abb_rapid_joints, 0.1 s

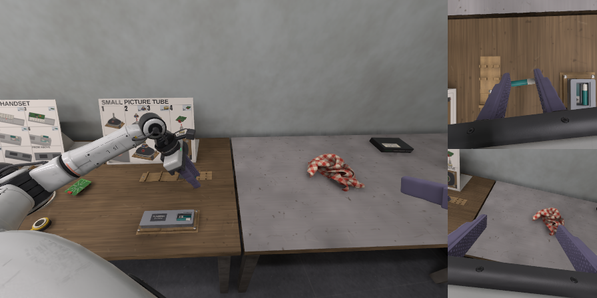R joints 49 67 -10 142 -97 78 30, 426 -186 370, 70 46 -54, 56 -83 1, 128. L joints 26 62 -25 108 -104 82 -25, 458 314 76, 22 -29 -93, -80 -60 0, 43. Torso joints 347. Base. Head 27 39. Camera 146 39 548, 69 35 -63, 45 -89 0
T_ROB_R: MoveAbsJ [49.0,67.2,-10.2,141.9,-97.3,78.1,30.2], vmax, fine, tool0;
T_ROB_R: g_MoveTo 128.0;
T_ROB_L: MoveAbsJ [26.3,62.2,-24.5,108.5,-103.7,82.5,-25.0], vmax, fine, tool0;
T_ROB_L: g_MoveTo 43.2;
Set_torso [347.4];
Set_base [0.0,0.0,0.0];
Set_head [27.0,39.0];

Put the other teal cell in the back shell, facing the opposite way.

T_ROB_L: MoveAbsJ [27.2,63.0,-25.5,107.0,-97.5,85.3,-42.3], vmax, fine, tool0;
T_ROB_L: g_MoveTo 33.4;
Set_base [-0.2,0.0,0.0];
Set_head [27.1,38.9];
